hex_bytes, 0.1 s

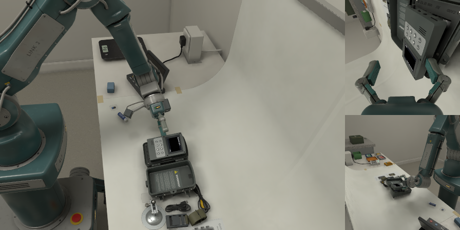R 19 646 554, 35 48 -80, -4 86 50, 70. Base. Camera 742, 5 71 70, 100 -6 0

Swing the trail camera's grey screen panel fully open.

80D7E780B7BE7EC7FD009800800800
